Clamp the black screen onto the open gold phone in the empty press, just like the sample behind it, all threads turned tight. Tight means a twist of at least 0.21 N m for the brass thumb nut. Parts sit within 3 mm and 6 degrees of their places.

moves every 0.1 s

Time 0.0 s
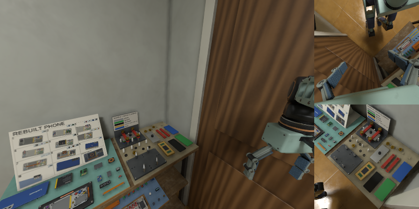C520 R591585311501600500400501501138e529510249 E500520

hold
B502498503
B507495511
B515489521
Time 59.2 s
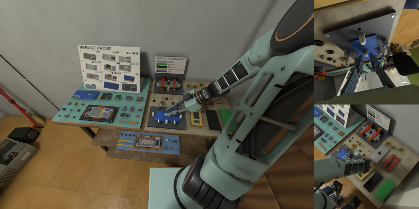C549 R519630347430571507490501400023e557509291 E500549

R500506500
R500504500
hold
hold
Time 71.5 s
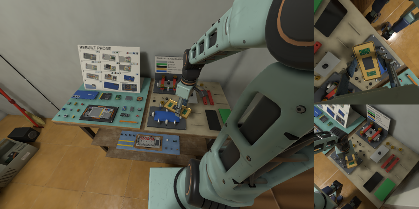C549 R534617344501600499442500418071e534500270 E500549

R465506502500460501500
R470512502500466501500
R481517502500478501500
R493518500501491501500
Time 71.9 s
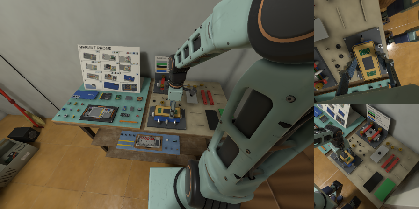C549 R522623345501600499489500401071e533501275 E500549

R500514499
R501506500
hold
R500500500
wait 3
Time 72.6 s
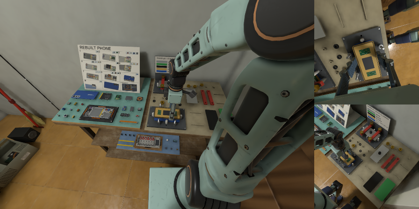C549 R522626345500600500489500401071e534501277 E500549

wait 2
R500501500
R500503500
R500504500
R500505500
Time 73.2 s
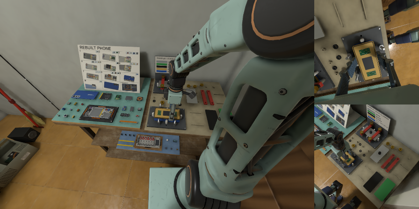C549 R522627345500600500489500401071e534501278 E500549

R500505500
R501504500
R501504500
R500505500
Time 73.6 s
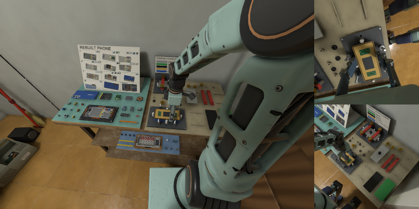C549 R522629345500600500489500401071e534502280 E500549

R500505500
R500504500
R500504500
R500505500
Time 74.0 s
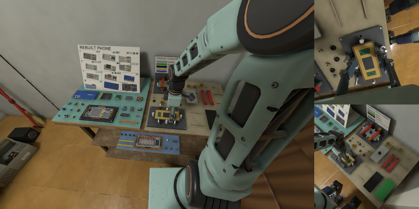C549 R522631345500600500489500401071e534502281 E500549

R500504500
R500502500
R500501500
hold
hold
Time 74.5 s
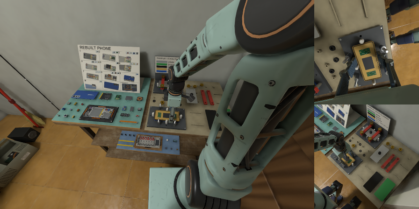C549 R522632345500600500489500401071e534503282 E500549

R500501500500500500510
R500501500500500500506
hold
hold
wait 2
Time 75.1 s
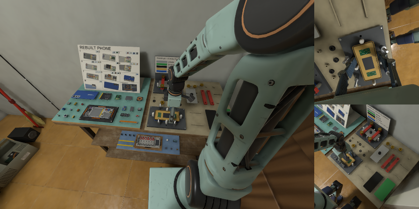C549 R522633345500600500489500401077e534503283 E500549

R500494499
R500486499
R500476500
R503468500500503500500
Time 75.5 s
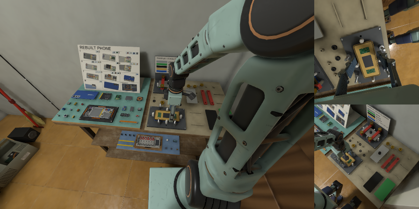C549 R522627345500600500489500401077e534501278 E500549

R515462499500514500500
R531463496499526500500
R546476493499534500500
R557492491500538500500
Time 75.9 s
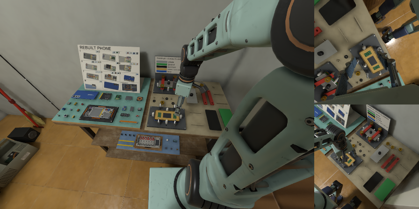C549 R534613343500600500457500410077e533499267 E500549

R560500491500540500500
R561501491499540499500
R561500491499540499500
R561501491500540499503
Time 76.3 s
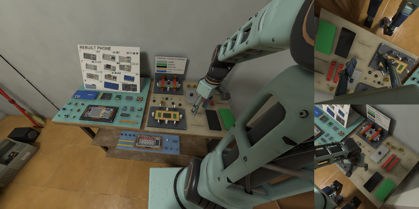C549 R560612338500600500413500450077e536499266 E500549

R559506491500539499500
R555513492500537499500
R540529494500530499500
R523542496500521499500
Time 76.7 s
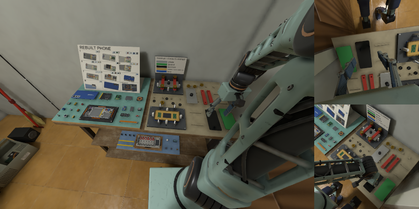C549 R582618335499600500400499502080e542501273 E500549

R509541499499510499500
R501530500500503499500
R499516500
R499507500
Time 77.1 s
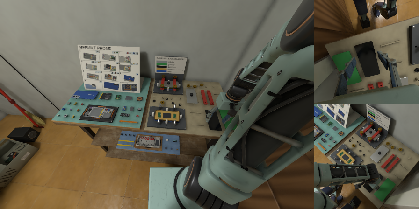C549 R584632334500600500401500512080e547503281 E500549

hold
R499501500
hold
hold
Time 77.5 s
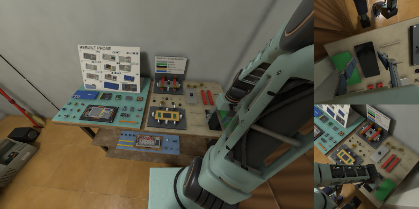C549 R584632334500600500401500511080e547503281 E500549

hold
R500502501500500500496
R500505501e505501502
R500507500
R500506499
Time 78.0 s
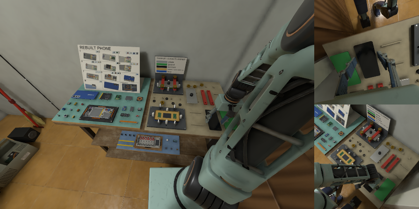C549 R584634334500600500401500511076e549504282 E500549

R500504500500499500500
hold
hold
R500499500500500500485
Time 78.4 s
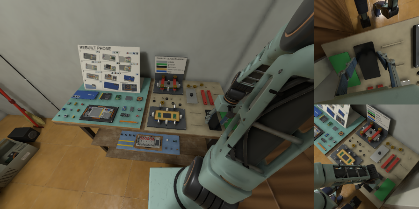C549 R584635334500600500401500510076e549504282 E500549

hold
hold
hold
hold
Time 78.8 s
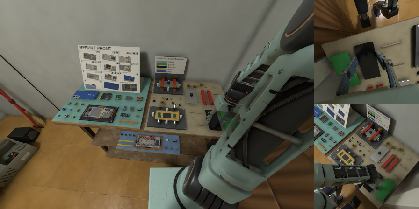C549 R584635334500600500401500510067e549504282 E500549

R500500500500500500493
R500500500500500500504
hold
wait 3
R500493500
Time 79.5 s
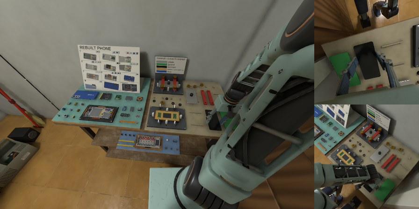C549 R584635334500600500401500510067e549504282 E500549

R500484500
R499469500500498500500
R494458501500493500500
R476460503500480500500
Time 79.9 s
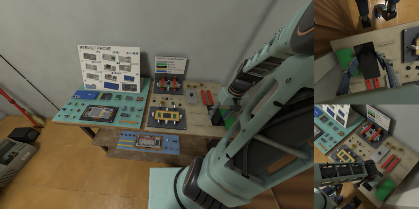C549 R583623334500600500400500506067e544501275 E500549

R458470507499467500500
R445484509499460500500
R441495509500459501500
R439500509500458501500
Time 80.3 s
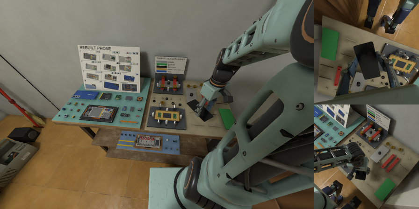C549 R559615338501600500415501447067e537500267 E500549

R439501509500458501500
R438500510500459501500
R440501509500460501500
R444508509500461501500
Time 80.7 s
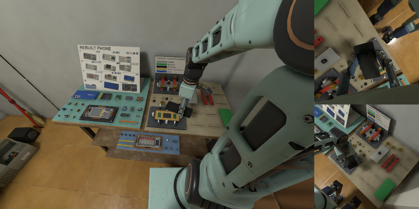C549 R533615343501600500462500407067e534499268 E500549

R449515508500464501500
R469522505500478501500
R488525502501491501500
R498518500
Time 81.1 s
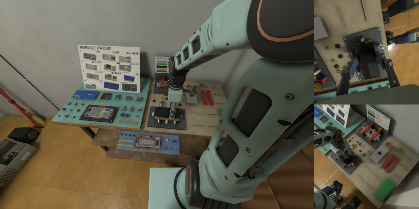C549 R522623345501600500490500401067e534501276 E500549

R500509500
hold
hold
hold
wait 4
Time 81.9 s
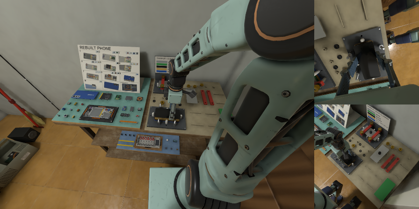C549 R522626345501600501489501401067e534501277 E500549

R500503500
R500506500
R500508500499499499500
R500509500
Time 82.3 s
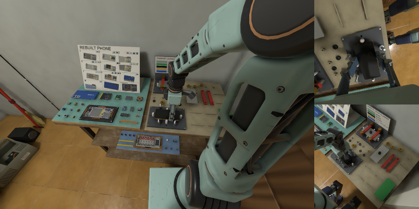C549 R522628345501600500490500401067e534502279 E500549

R500508500500500500500
R500505500
R500502500
hold
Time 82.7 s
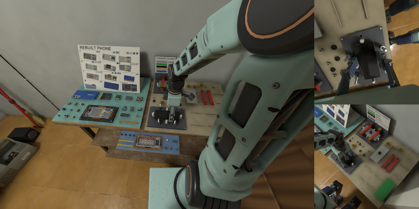C549 R522630345501600500490500401067e534502281 E500549

hold
hold
R500499500500500500510
R500499500500500500507
R500500500
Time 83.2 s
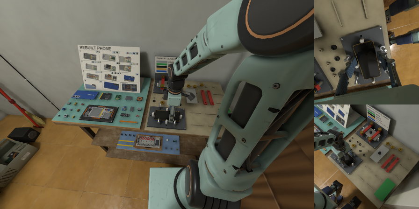C549 R522630345501600500490500401077e534502281 E500549

hold
hold
hold
R500494500
R501486500
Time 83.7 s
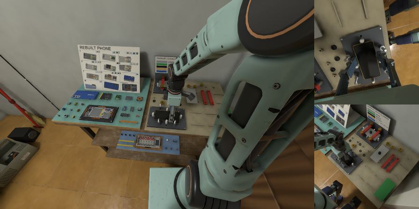C549 R522629345501600500490500401074e534502280 E500549

R503475500500502500500
R509469501500506500500
R528474501500515500500
R549484502500525500500
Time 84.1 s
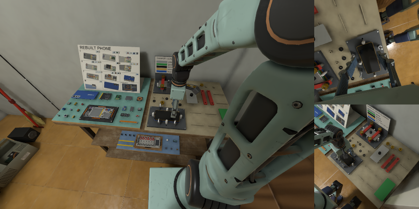C549 R527618345501600500479501402074e534500272 E500549

R561492502500531500500
R562498502500531500504
R561500502500530500500
R562501503499531500506
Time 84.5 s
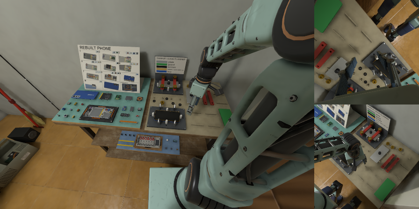C549 R550616345500600500443500418076e537500272 E500549

R564501502499532499500
R562501502500531499500
R562500502500531499500
R563500503500531499504
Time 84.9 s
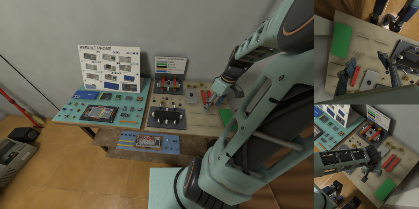C549 R580616346500600499409499459080e545503280 E500549

R562502503500530499500
R560506502500530499500
R547521502500525499500e525513519
R532534501501518499500
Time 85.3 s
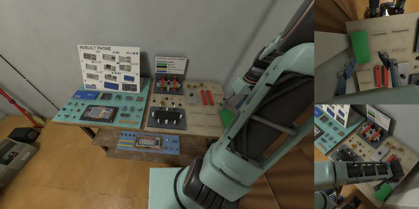C549 R605620346499600499400499500084e556508288 E500549

R515534501501510499500
R504525500
R499514500
R499507500
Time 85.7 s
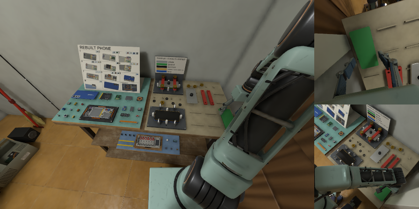C549 R609631346500600500400500509084e561511293 E500549

hold
hold
hold
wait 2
R500503501
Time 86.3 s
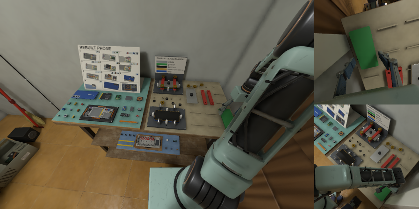C549 R609632346500600500400500509084e560511293 E500549

R500506501
R499508501
R499508500
hold
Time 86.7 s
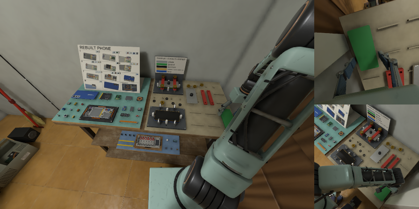C549 R608634347500600500400500509084e561512295 E500549

hold
hold
R500500500500500500480
hold
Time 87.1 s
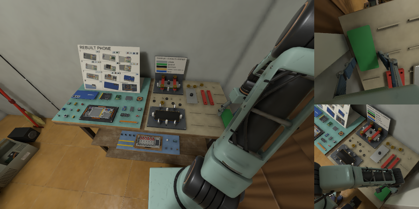C549 R608635347500600500400500509081e561512295 E500549

hold
hold
hold
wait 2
R500500500500500500490
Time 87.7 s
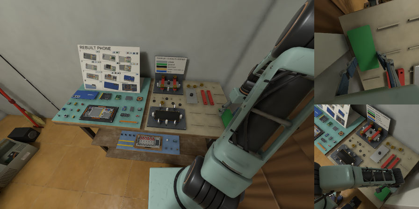C549 R608635347500600500400500509071e561512295 E500549

hold
hold
hold
hold
R500493500
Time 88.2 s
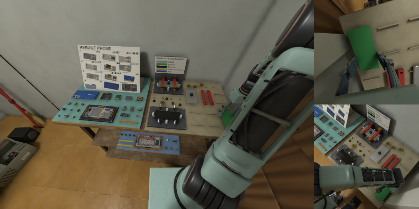C549 R608635347500600500400500509071e561512295 E500549

R498484500500499500500
R490470499500493500500
R480461499500487500500
R463464499499480500500
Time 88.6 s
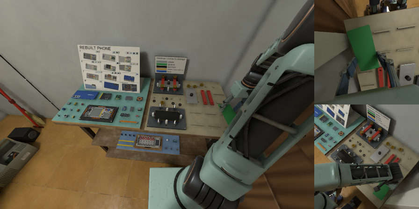C549 R602621347501600501400501495071e556508289 E500549

R448476499499475500500
R440487499499473500500
R438495499500473501500
R438499499500473501500
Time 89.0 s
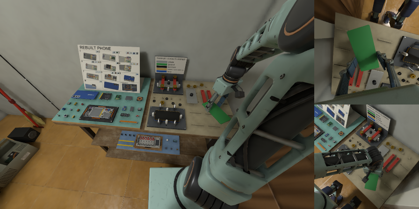C549 R577617347501600500410501456071e545502279 E500549

R437500498499473501500
R437500498499473501500
R437500499500473501500
R438500499500473501500
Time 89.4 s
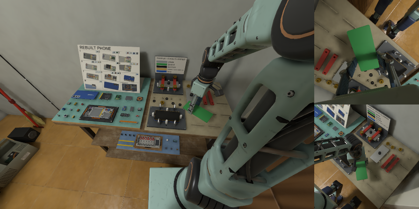C549 R549617346501600500435501424071e538500273 E500549

R438500499500473501500
R437501499500473501500
R437502499500474501500
R441508499500475501500
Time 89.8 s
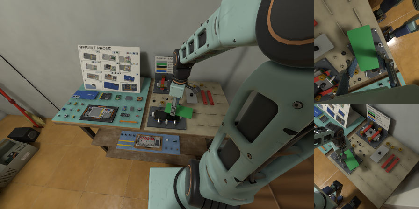C549 R526617346501600500466501406071e534500273 E500549

R450514499500478501500
R467517499500485501500
R483517500500492501500
R494512500
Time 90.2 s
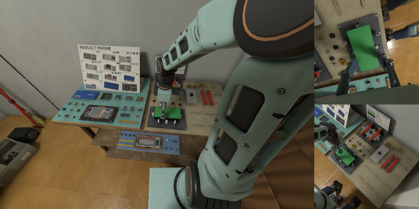C549 R510625346501600500490500401071e532502279 E500549

R499506500
hold
hold
hold
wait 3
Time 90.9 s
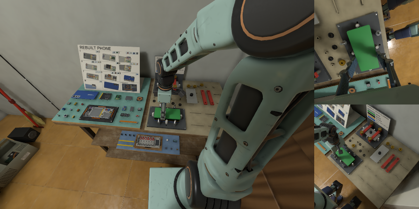C549 R510625346500600500489500401071e532502280 E500549

hold
R500501501
R500503501
R500504500
R500504500
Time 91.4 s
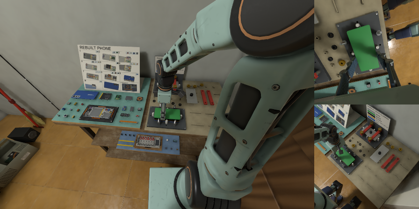C549 R510626346500600500489500401071e532502281 E500549

R500504500
R500505500
R500505500
R500505500
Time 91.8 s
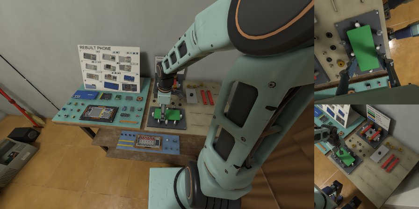C549 R510628347500600500489501401071e532503283 E500549

R500504500
hold
R500501500
hold
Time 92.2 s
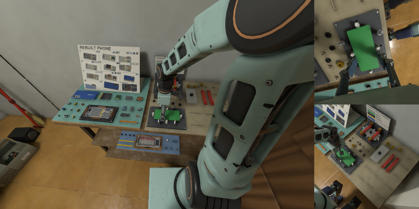C549 R510630346500600500489500401071e533503284 E500549

hold
hold
R500500500500500500510
R500500500500500500507
hold
